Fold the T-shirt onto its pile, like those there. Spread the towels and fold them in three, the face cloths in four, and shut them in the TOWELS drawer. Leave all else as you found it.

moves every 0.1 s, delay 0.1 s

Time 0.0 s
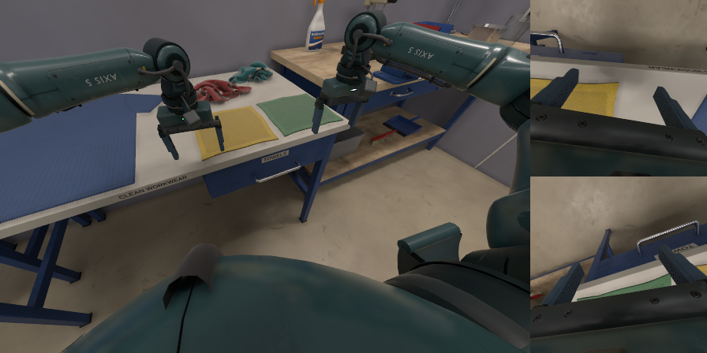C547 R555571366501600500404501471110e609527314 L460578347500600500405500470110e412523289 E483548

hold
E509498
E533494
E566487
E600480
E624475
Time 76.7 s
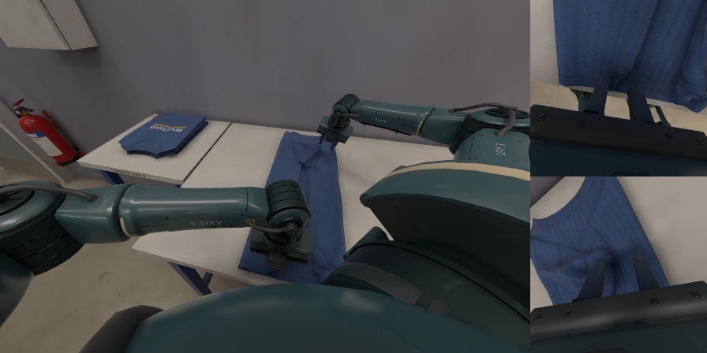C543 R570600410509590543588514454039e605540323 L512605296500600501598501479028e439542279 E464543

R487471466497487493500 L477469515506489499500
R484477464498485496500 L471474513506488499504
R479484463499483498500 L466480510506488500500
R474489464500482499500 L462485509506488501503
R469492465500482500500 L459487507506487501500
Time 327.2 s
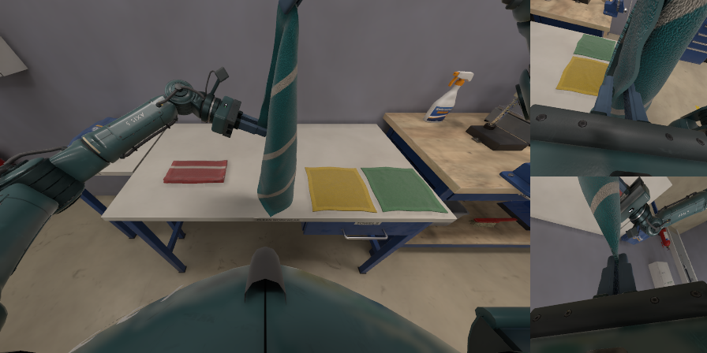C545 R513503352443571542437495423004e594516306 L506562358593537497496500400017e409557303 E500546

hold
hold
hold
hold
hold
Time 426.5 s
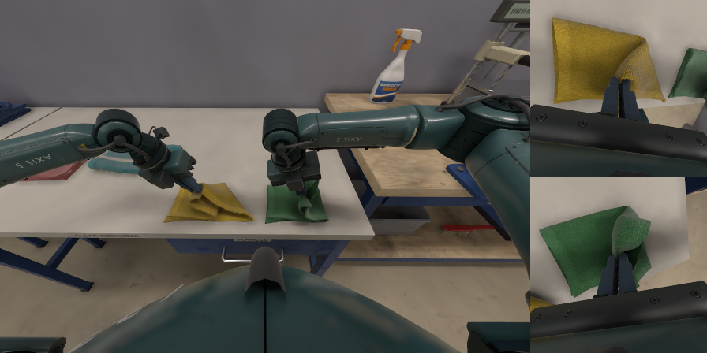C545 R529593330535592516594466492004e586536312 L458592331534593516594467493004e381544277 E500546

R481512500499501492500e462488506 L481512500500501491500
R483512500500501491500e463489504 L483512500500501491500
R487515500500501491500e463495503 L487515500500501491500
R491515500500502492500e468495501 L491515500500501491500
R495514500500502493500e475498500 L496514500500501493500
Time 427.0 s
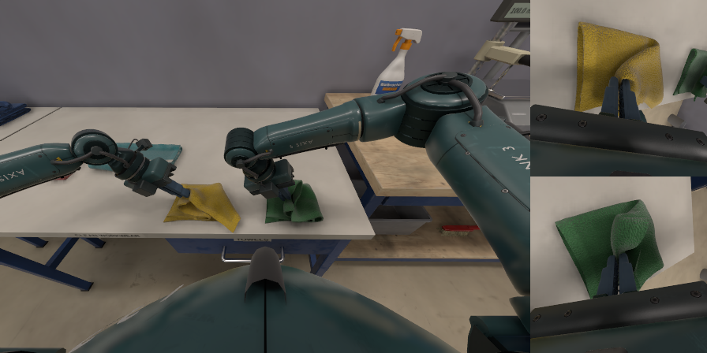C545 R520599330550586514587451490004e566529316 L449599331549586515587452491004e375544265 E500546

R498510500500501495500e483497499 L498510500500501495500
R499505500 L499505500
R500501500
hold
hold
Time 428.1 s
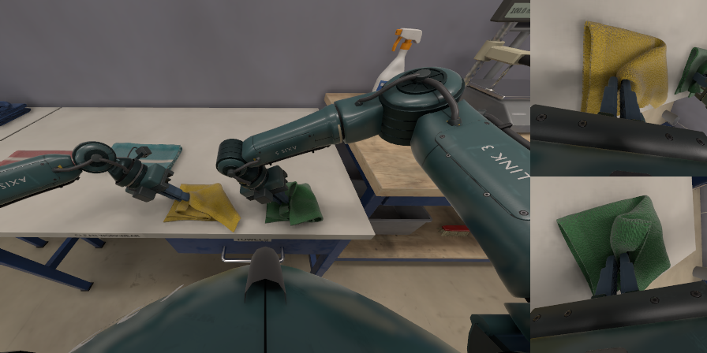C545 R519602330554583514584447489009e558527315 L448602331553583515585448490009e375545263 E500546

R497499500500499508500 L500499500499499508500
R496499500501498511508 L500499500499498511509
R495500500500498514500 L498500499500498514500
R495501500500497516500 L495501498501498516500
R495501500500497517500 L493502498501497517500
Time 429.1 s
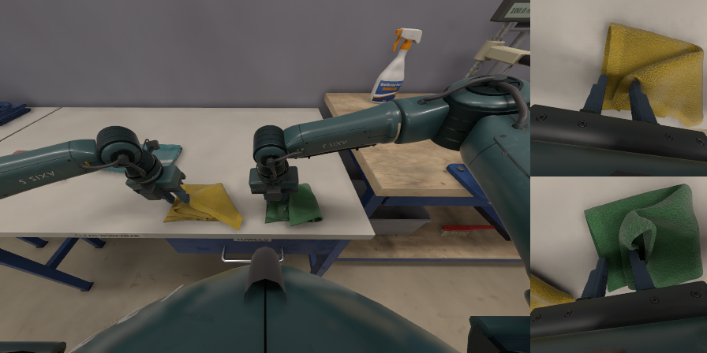C545 R513603330508598516600492496033e581530314 L443602330508598517600492498033e379544274 E500546

R482500500500498513500 L482500500500498513500
R482499500500499510500 L482499500500499510500
R487493501 L486494500
R494487500500500500500 L492489499500500500500
R497483500500500497500 L497485500500500497500
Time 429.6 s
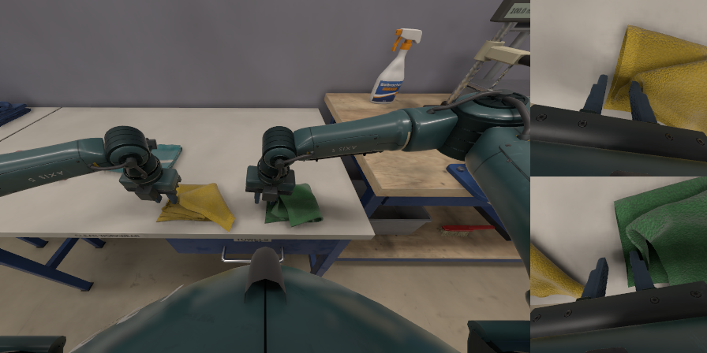C545 R505602330488598517599512500033e585533313 L434601330488598517599512501033e380542276 E500546

R499483500500500496500 L499484500500501497500
R500484500500500496500 L499483500500501497500
R501483500500501496500 L500483500500501496500
R503484499501501496500 L501484499501500496500
R507485498502500497500 L502485499501500497500
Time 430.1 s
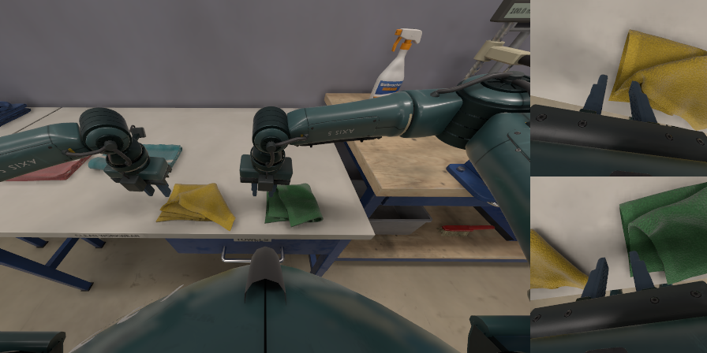C545 R504593330494598517600506499033e581528313 L433593330494598518600507500033e378540273 E500546

R510487496502500497500 L503487498502501497500
R512488496503500497500 L504489497503501497500
R511490495503499498500 L504491497503500498500
R512492496503499498500 L505492497502500498500
R510495497 L504494498502500499500
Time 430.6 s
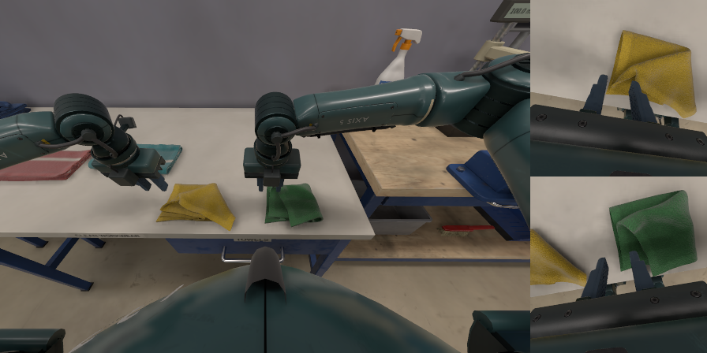C545 R509586328499598522600501499033e584522312 L435586329499598522600501499033e377538270 E500546

R507497498501500499500 L502496499502500499500
R503498499 L501498499
hold
hold
hold
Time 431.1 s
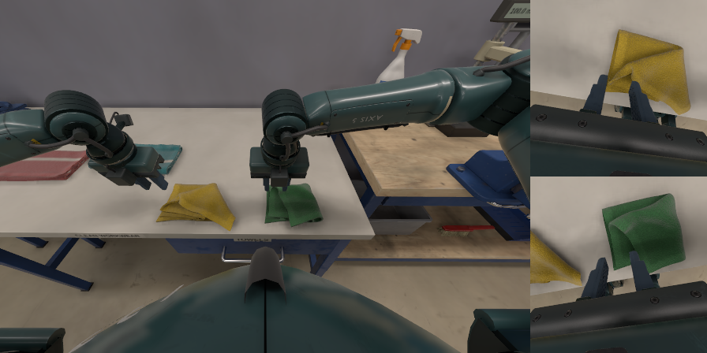C545 R512584328500597524600500500033e586521311 L436584328500597524600500499033e377538269 E500546

R503501497500499500500e503496498 L507500498500502500500
R507501495501498500500 L514501496501503500500
R512502492502496500500 L522501493501505500500
R515504490502495500497 L529502490501506500497
R516506488501494500500 L535504488501507500500e510498522
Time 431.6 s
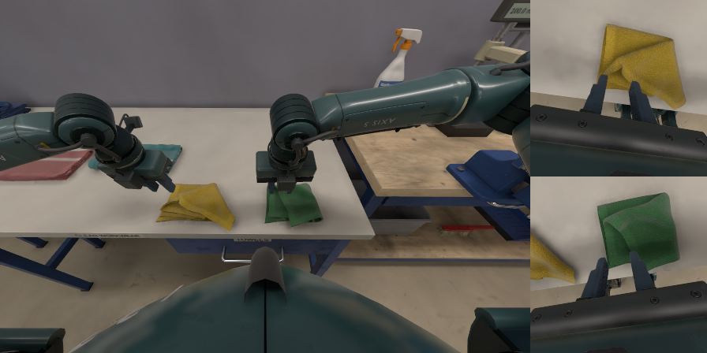C545 R516585325499597525600500504033e589520309 L443584326502597525600500494033e378538272 E500546

R516507488501494500500 L537506487502508500500
R515509487502494500500 L538507487502510500500
R513510487502494501500 L538508486501510499500
R512511488501494501500 L537511487501510499500
R511513489501494500500 L536514488502510499500
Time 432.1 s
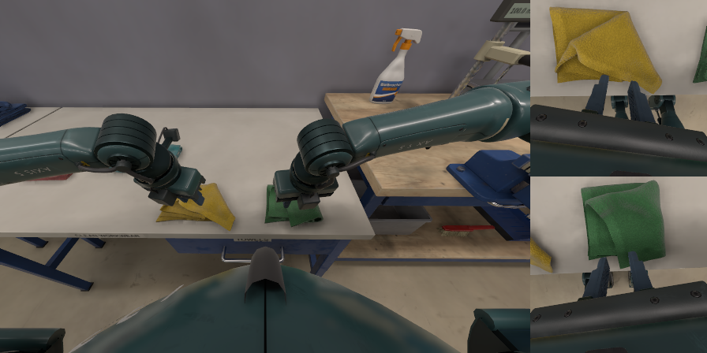C545 R523589318496596528599500515030e599522305 L463588319506596527597500477030e386539285 E500546

R508513490502495500500 L533516489501509499500
R506513491501496500500 L528515490501508499500
R505510493501498500500 L521513493501507500500
R503508495501498500500 L515509495501505500500e511504510
R501504497 L508505497e505501505
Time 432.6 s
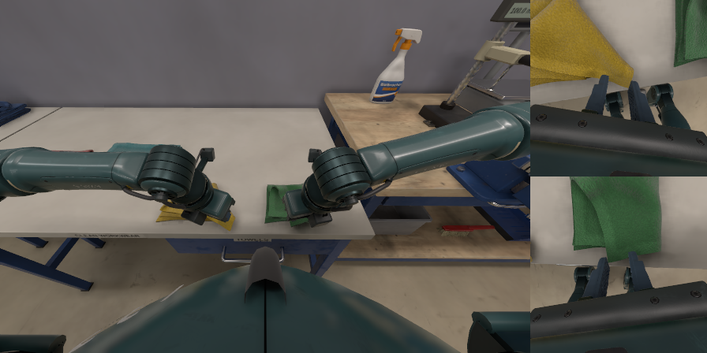C545 R527596314493595530597500522030e604526303 L478596314511595528593500463030e396544296 E500546

L503501499500501499500e502499501
hold
R500500500
L499500500
R500503500 L499503500
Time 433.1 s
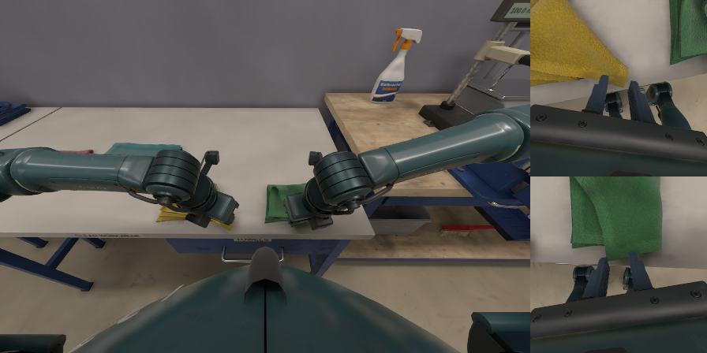C545 R527596313493595530597500523030e604527303 L480596313512595528592500461030e398544297 E500546

R501507501 L499507501
R501511502 L499511501
R501514502 L499513501
R500515501 L499513501
R501514502e500507501 L499513501
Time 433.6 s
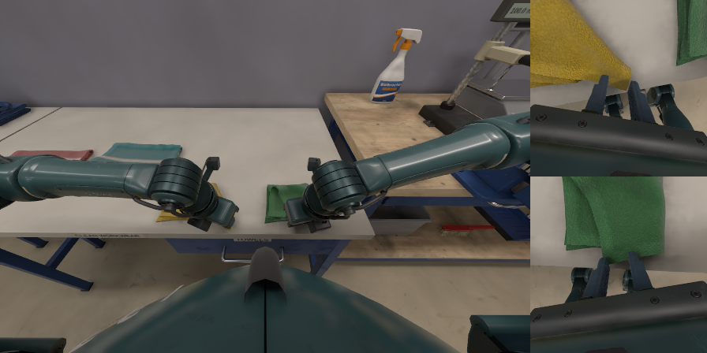C545 R528601314493595530597500524030e604530304 L479601314512595528592500462030e397547297 E500546

R501512502e500504501 L499512501
R500509501e501503501 L500508501
R500505500e500501501 L500504501501499500500
R500502500499500500500
L500500500500500500500
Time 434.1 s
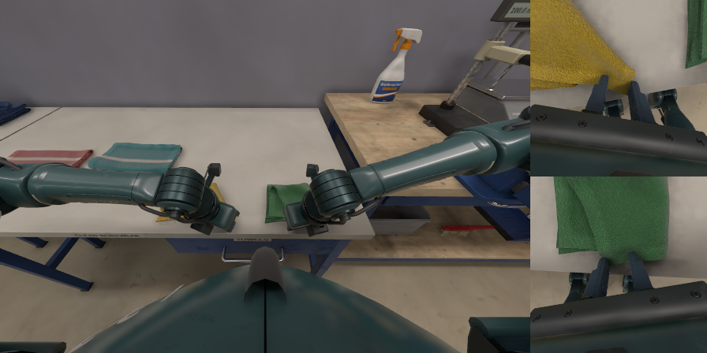C545 R528606314493595531597500524030e604532304 L479606314512595529593500462030e397550296 E500546

hold
L500500500
L500501500
R501502500 L500502500
L500503500
R500502500 L500504500
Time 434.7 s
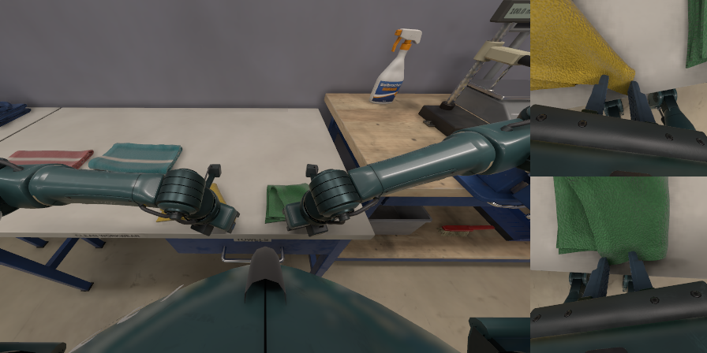C545 R528606314493595530597500524030e604532304 L479606314512595529593500462030e397550296 E500546

R500502500
hold
R500503500
R501503500500501501493 L500503500499500500492
R502502500 L499503500
R503502500499500500490 L498503500499500500490
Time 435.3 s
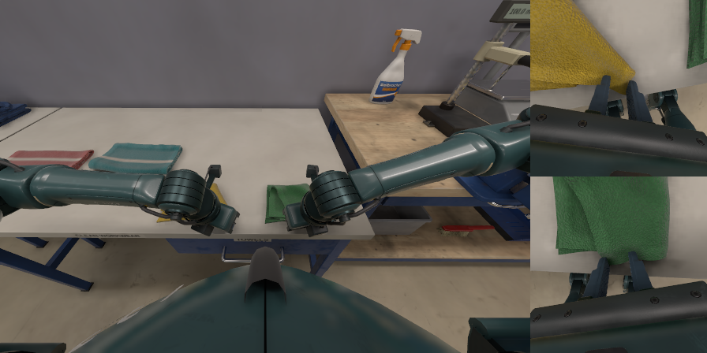C545 R528606314493595531597500523025e604532304 L479606314512595529592500462022e397550296 E500546

R502502500499500500494 L497503501
R502503501499500500490 L497503501500500500496
R503503501 L497503501
R503502500499500500497 L497503501499500500496
R503502501 L496503502
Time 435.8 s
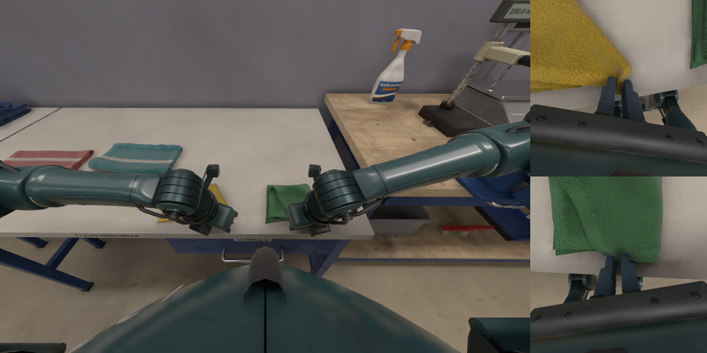C545 R530606315493595530597500523006e605532304 L478606315512595529592500462008e396550295 E500546

R503503501 L496503502
R504503501 L496503501
L497503501
R503502500
R502503500
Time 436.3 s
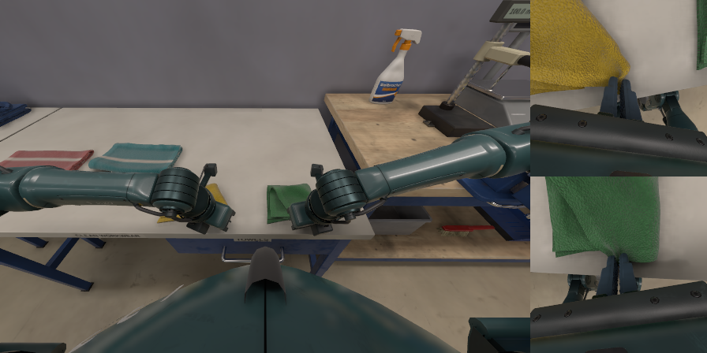C545 R531606315493595530597500523005e607533303 L476606315512595529592500462006e395549294 E500546

L499504501
hold
hold
hold
L499503500
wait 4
R501500500 L499500500500501501500
R500498500 L498497500500502501500
R500495500499501500500 L497492501500505500500
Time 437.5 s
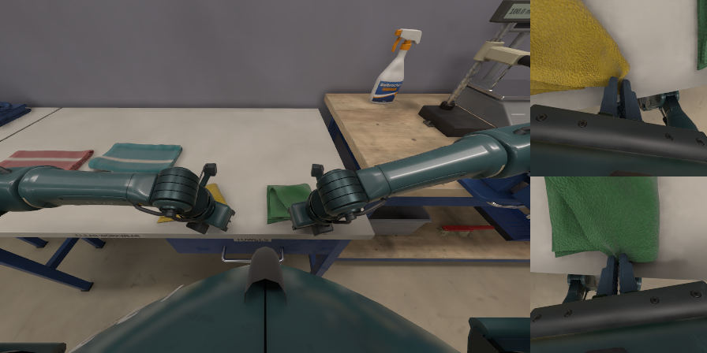C545 R531606315493595530597500523005e607532302 L476606315512595529592500461006e395549294 E500546

R499492500499502500500 L496487501500507500495
R498492501500502500500 L494484502500511500500
R497494501500502500500 L491485503500514500500
R496495501500503500500 L487487505500515500500
R496495502 L486489506500515500500
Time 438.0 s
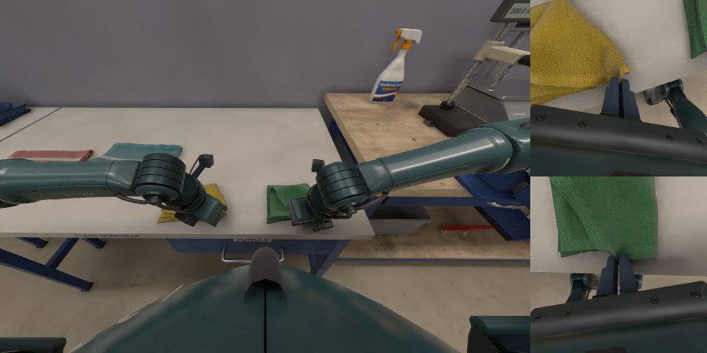C545 R530603315494595530598500520005e606531302 L473600316516595526585500447003e390545290 E500546

R496496502500502500500 L485492506500516500500
R496497502500503500500 L485494506500517500500
R496497503500503500500 L485495506500517500500
R496498503500503500500 L484496507500517500500
R495498502499503500500 L484497506500517500500
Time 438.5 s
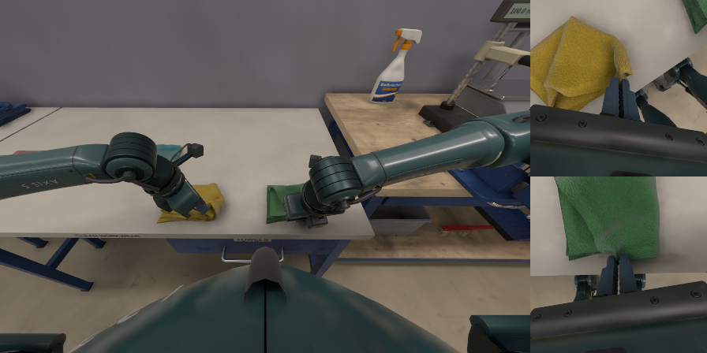C545 R528601316495595530599500516005e604530304 L465595319523595520566500424003e383542280 E500546

R495498502499504500500 L483497506500517500500
R495499503499504500500 L483498506500518500500
R495500503499503500500 L483499506500518500500
R494500502499503499500 L482500506500517501500
R494500502500504499500 L482501506500516501500
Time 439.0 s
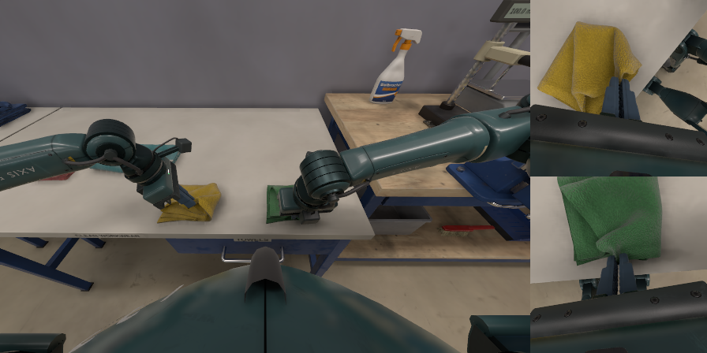C545 R525600318497596529600500509005e600529306 L456594322529595512538500408003e378541273 E500546

R494501502500504500500 L482503506500515500500
R495501502499504501500 L483505505500515500500
R494502502499503500500 L483507504500514500500
R494502502499503500500 L483509503500512500500
R495503501498503500500 L486510501500510500500
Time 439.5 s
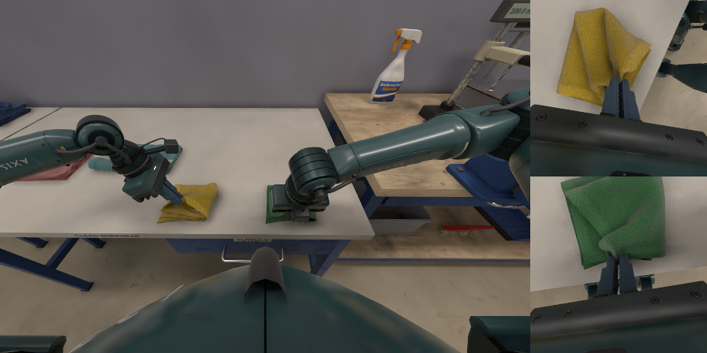C545 R522600319499596528600500502005e596530308 L447596325530595504512500401003e377541270 E500546

R496504501 L490511500500508500500
R497504501499501500500 L493511500500505501500
R498503501 L495508500
L498504499500501500500
hold
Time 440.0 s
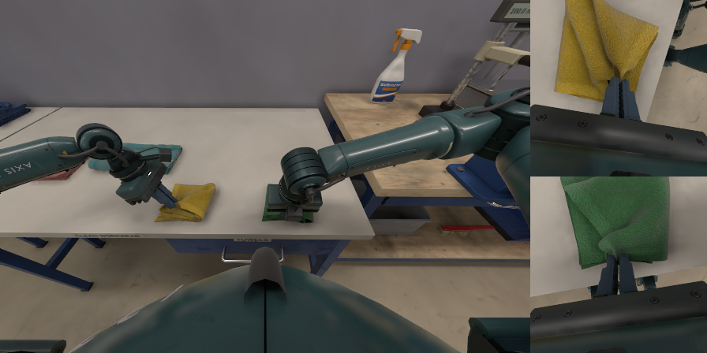C545 R520602319500597526600500499005e593531310 L441601325530595500500500400003e376543268 E500546

hold
hold
R498499499 L499500499
R496499499 L498500498
R494499499 L498500497
R493499498 L498501496
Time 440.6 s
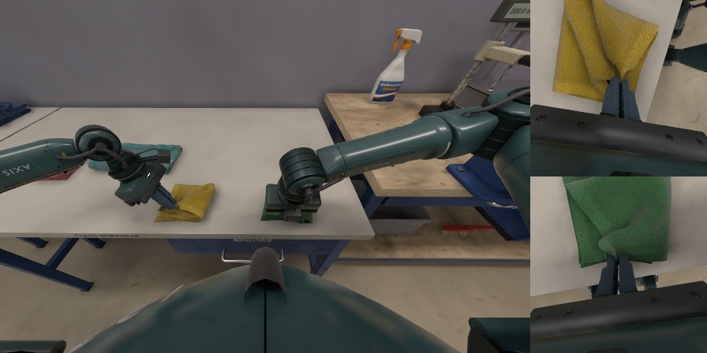C545 R519602319500597526600500499005e592531310 L441601325530595500500500400003e376543268 E500546

R493499498 L498501496
R493501498e491497503 L499502497500501500500
R494502499 L500502498
R495502500
hold
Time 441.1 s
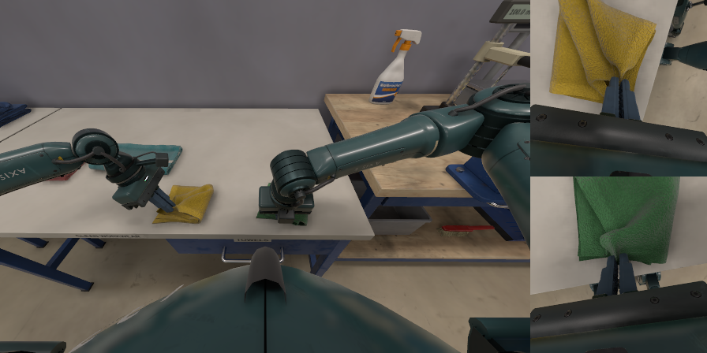C545 R516602318500597526600500499005e588531312 L440602323530595500499500400003e376543266 E500546

L499500500
hold
L500500500
R500500500500500500503 L500500500500500500510
L500500500500500499505
R500500500500500500510 L500500500500500499513
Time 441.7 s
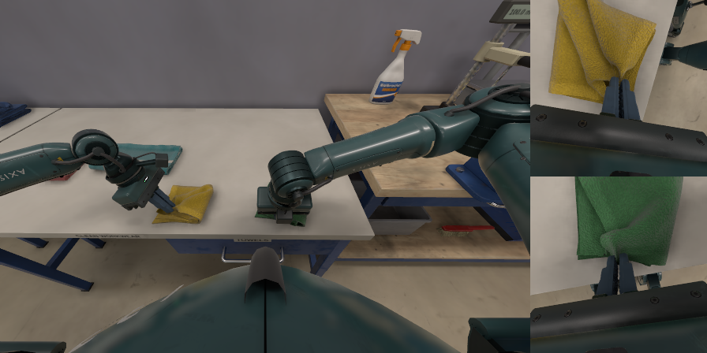C545 R515603318500597526600500499006e588531312 L440602323530595500499500400003e375543266 E500546

R499500500 L500500499
R498499500500500500515 L500500497500500500527
R494497500 L500498493
R492494500500500499512 L499494491500499500520
R494486501 L499486495500495500500
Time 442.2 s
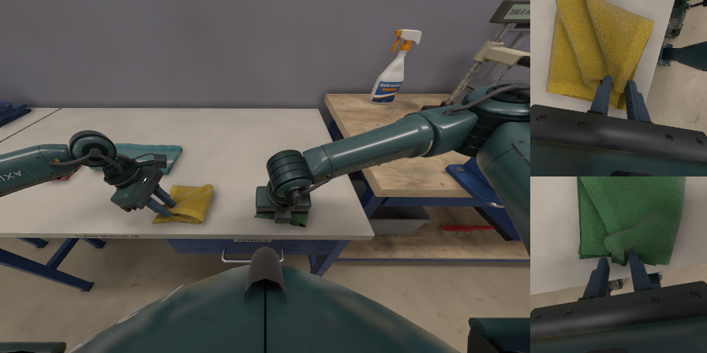C545 R514602318500597526600500499030e586531312 L440602322531595500499500400026e375542264 E500546

R497480502500500500505 L499480501500490500506
R500480504 L500481505500486500500
R501484505500500500505 L500484507500483500505
R501488507 L501488507500482500500
R502491507500500500503 L503491507500483501504
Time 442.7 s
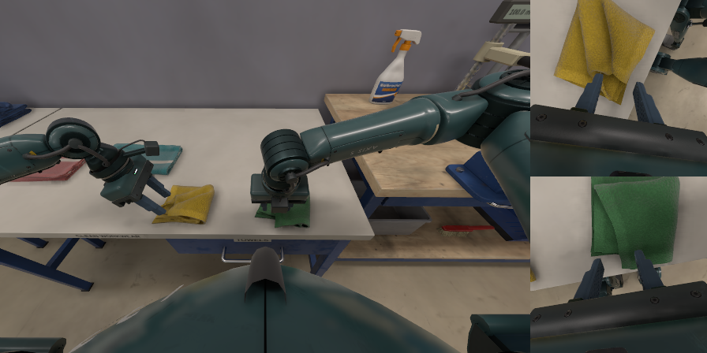C545 R512593320501597526600500499047e586527312 L440593322531595506519500402046e374540262 E500546

R504493508 L505493508499483501500
R505494509499500500504 L506494508499482501503
R506494509 L506495508499482501500e503496510
R506495510499500500503 L506495508499483502504e504495513
R506496510 L508495508499483502500e504496513
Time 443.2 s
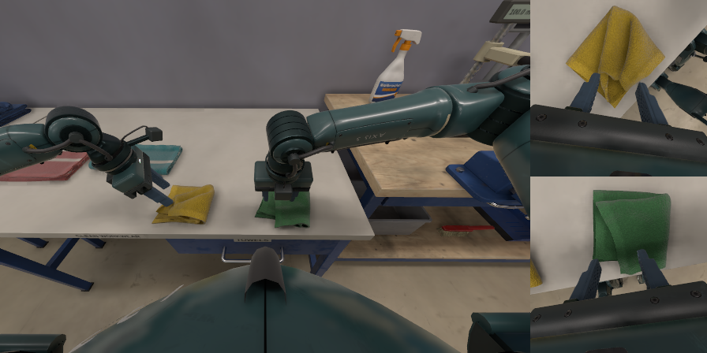C545 R515589324501597525600500499054e589525311 L442589326526596514550499414053e375539265 E500546

R506496510499500500503 L508496508499482502500
R506496510 L507497508499482501500
R506498510499500500503 L506498509499482501506
R506499510 L505499509499483501500
R506499510499500500503 L505499508499483501503
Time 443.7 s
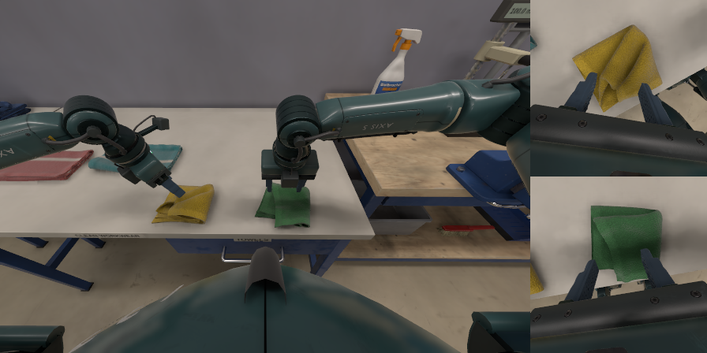C545 R518587330501597523600499499063e592524309 L446587331517597520576500435063e378538272 E500546

R505500509 L503499507499482501500
R504501509500500500503 L502500507499482501503
R504501509 L502501508499483500500
R504501509499500500503 L502502507498483500503
R504503509e502499499 L502503507498482501500
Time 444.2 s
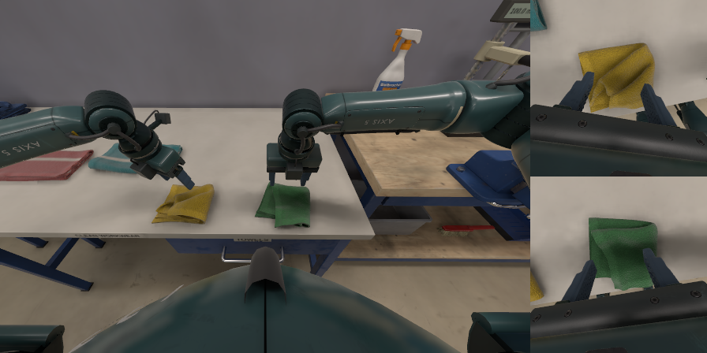C545 R521587335501598522600499499069e594525309 L448587335509597522593500462069e382537279 E500546

R504503509500500500503 L502504507499483501500
R503503508500500500500 L501503507499484500500
R503504506 L501503506499486500503
R502503505 L500503505500489500500
R502502504 L500503503500492500500e503498505
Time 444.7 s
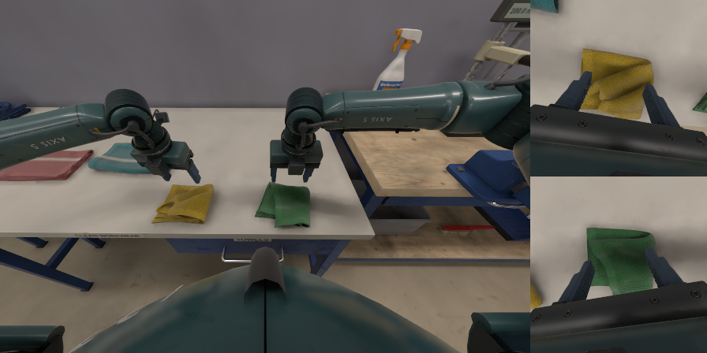C545 R522589339501598521600499499075e594526308 L448588338502598521600499492075e385538284 E500546

R501501502
L500500501500499500500
L500500500
hold
hold
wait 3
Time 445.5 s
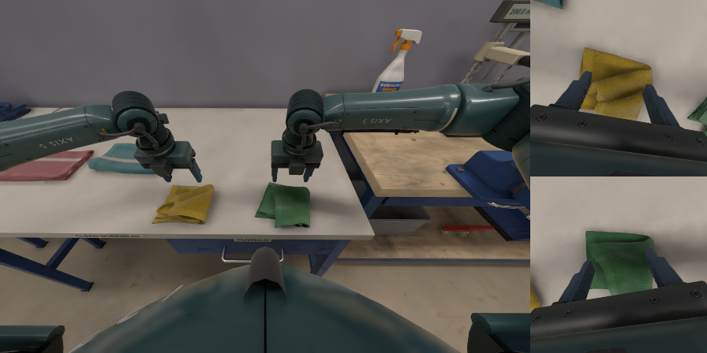C545 R523589340501598521600499499075e595526308 L448589339501598521600499499075e386538285 E500546

hold
R500500498499500500496
R499500495499500501486
R498501492499501501500
R498503490499501500486
R497505487498501500500
R497507484498501500485
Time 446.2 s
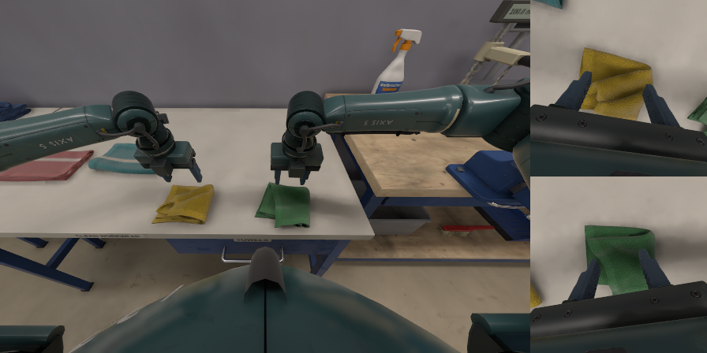C545 R522590337500598520600500498053e595527308 L448589339501598521600499499075e386538285 E500546

R496510481498501500500
R496512480497502500492
R496513480497502500500
R496514481498502500500
R497516486
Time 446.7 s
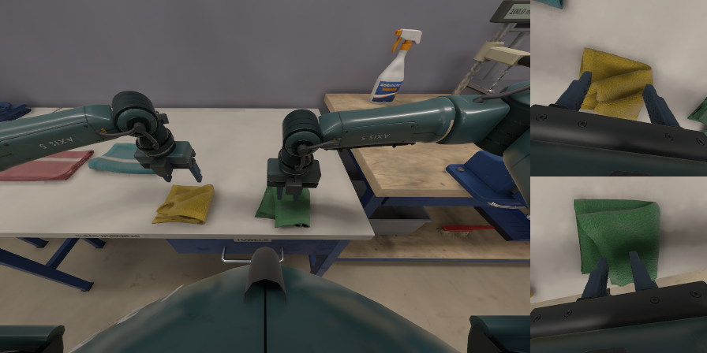C545 R520595327501599515600500496032e594529309 L448589339501598521600499499075e386538285 E500546

R498517491499501500500
R499514495
R499510498
R500506500
R500502500500500500497
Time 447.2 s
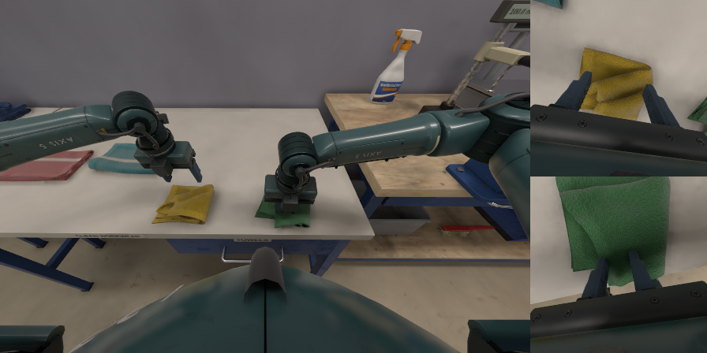C545 R519603322501599514600500494032e592533310 L448589339501598521600499499075e386538285 E500546

R500500500500500500508
R500500500
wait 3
R500501500
R500502500
R500502500
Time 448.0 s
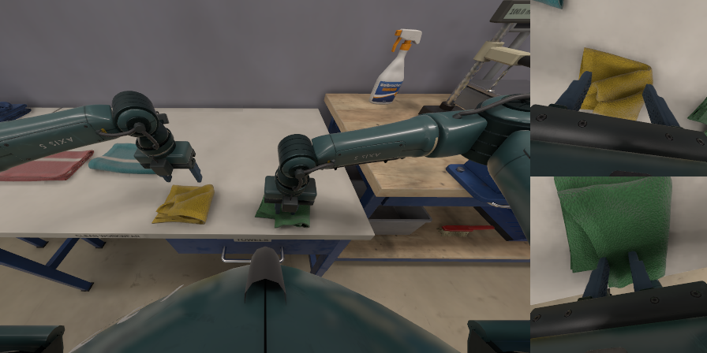C545 R519604322501599514600500494030e592534310 L448589339501598521600499499075e386538285 E500546

R500502500
hold
hold
R500501500
R500501500500500500492
R500502500
